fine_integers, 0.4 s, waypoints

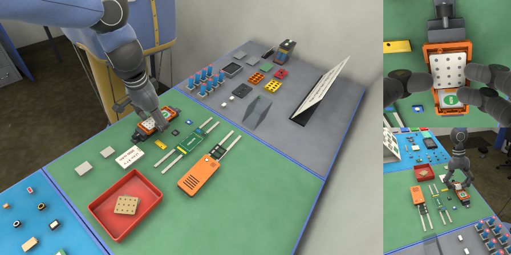R 507 -187 838, -3 23 -97, -100 -3 2, 31, tips 0 -28 159, 15 28 161, -15 23 159. Camera 908 -416 1325, -47 47 -75, 64 76 8
50690,-18738,83759,-21375,20818,2772,3066,0,-2763,15870,1517,2845,16083,-1517,2260,15862

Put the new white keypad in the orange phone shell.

50640,-18732,84142,-21372,20814,2777,1582,0,-2388,15621,1517,2190,15818,-1517,2231,15848
